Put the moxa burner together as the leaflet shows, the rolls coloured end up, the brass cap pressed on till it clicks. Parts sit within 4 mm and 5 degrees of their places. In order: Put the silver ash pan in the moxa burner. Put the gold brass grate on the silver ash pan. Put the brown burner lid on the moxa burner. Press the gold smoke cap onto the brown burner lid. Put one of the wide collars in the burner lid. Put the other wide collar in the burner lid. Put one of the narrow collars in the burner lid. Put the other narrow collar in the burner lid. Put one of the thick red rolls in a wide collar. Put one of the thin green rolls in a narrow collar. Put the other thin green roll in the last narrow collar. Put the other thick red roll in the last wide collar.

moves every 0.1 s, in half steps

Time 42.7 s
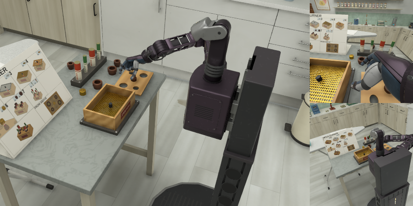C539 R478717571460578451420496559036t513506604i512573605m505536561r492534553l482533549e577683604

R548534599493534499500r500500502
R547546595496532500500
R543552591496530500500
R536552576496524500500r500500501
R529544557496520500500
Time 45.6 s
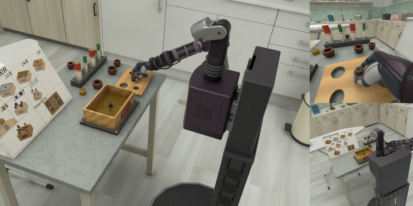C539 R486739595446575461442501581013t513521604i513557605m505537559r492534553l483533547e586686603

R498460494m500500497r500500498l500500498
R496436486i502482494r500500498l500500498
R492416475
R489402463500502500500m500500498r500500498l500500498
R482406447
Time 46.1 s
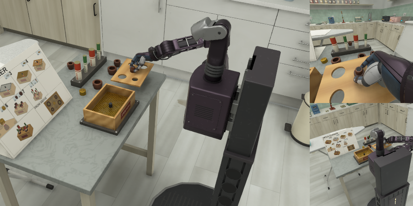C539 R484720590446575462443500582013t513521604i512557605m505537556r492534550l482533545e587683602

R473422425500502500500m500500498r500501498l500501498
R465446406500502500500m500500498r500501498
R460466395
R460482391500504500500
R460492389501504502500e377484496
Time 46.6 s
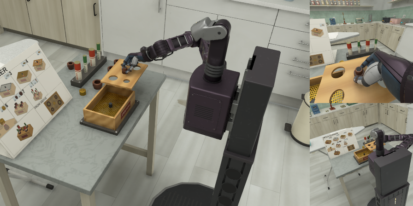C539 R476711569445575463444501583013t513521604i512557605m505537553r492535548l482534543e568684605

R459498387501504502500m500501499r500501499l500501500e368472486
R460502389
R462512388499502498500
R463520392e364392429
R468522409500504500500e385380423
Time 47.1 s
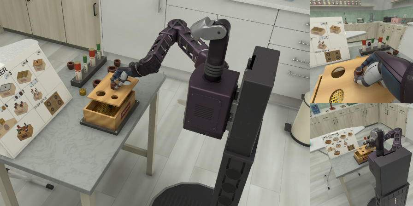C539 R465713539444575464446500584014t513521604i512557605m505538553r492536547l482535543e534672596

R479522435e418422430
R491518463500502500500e453466455
R497508484
hold
hold
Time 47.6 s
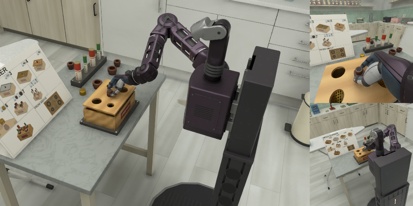C539 R463716532443575465447500585014t513521604i512557605m505538553r492536547l482535543e522661586

hold
hold
hold
R501498497
R500498496
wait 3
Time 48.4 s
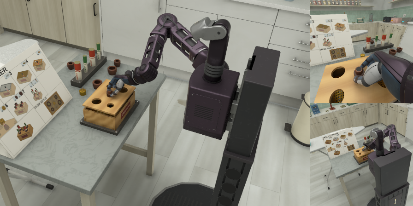C539 R462716532444575465447500585014t513521604i512557605m505538553r492536547l482535543e522661585

R500500500503500492500e500480494
R499504503505498485500e500460485
R498508501503498488500e497464484
R501512497e497478488
R496508495e493488488
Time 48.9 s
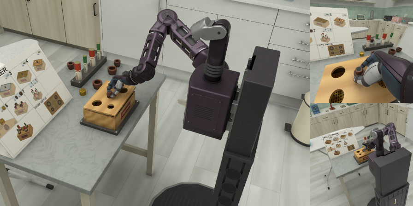C539 R462719532449579466447502585014t513521604i512557605m505538553r492536547l482535543e521655583

R491502493e492488486
R491500495501500502500e492498492
R498506496499500507500e496508500
R504510498498500510500
R506512498498500510500
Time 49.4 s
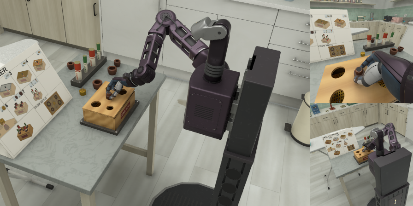C539 R461720532446576465447501585014t512521604i512557605m505538553r492536547l482535543e520656581

R506510500499500507500
R506506500500500504500
hold
hold
R502500499500500500500
hold
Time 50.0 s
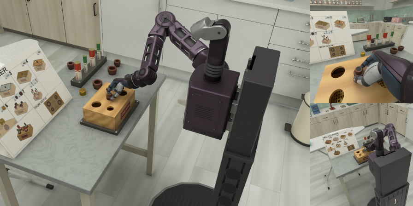C539 R462721532444575465447500585014t513521605i512557605m505538553r492536547l482535543e520658582

hold
R501500497t500509498i501491498
R501496497t501500500i500499500
R504488500t500498500i500502500
R505478507500498500500t500496500i500504500
R498460520502494499500t500490500i500510500m500499502r500500501l500500501
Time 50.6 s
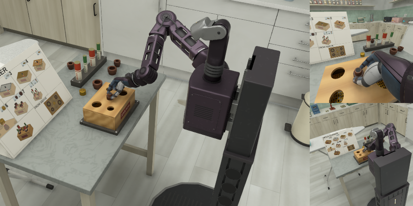C539 R463719533444575464446500584018t513518605i512559605m505538553r492536547l482535543e521657583

R484450535502488499500t499484500i500515500m500500505r500497503l500498504
R460452549503480497500t499488500m500500506r500498505l500499503e567482541
R439462561503472497500t500494500m500500505r500499503l501498505e559502538
R425472569503468497500m500500504r500500502e542508528
R421484570503466497500m500499504r500500502e523514519
